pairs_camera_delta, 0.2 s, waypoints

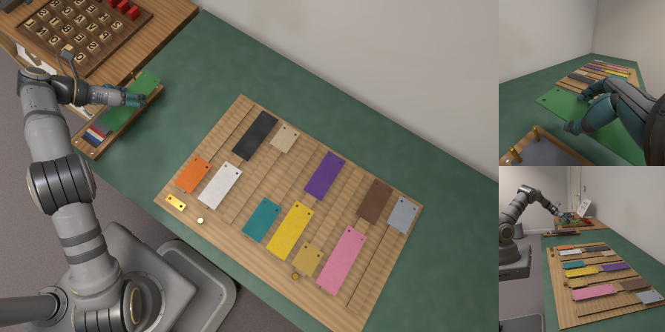R -307 -190 831, 35 -24 90, 88 41 -24, 49, tips 13 8 105, 18 66 105, 3 74 106. Base. Camera 1702, 4 -34 -94

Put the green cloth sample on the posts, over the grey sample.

position x=-9 y=+0 z=+16 rotation rx=+0.2 ry=-0.2 rz=-0.2 grip=-15 thumb thumb_x=+0 thumb_y=+6 thumb_z=+0 middle middle_x=+0 middle_y=-6 middle_z=-1 | base forward=+0 left=+0 turn_left=+0.0
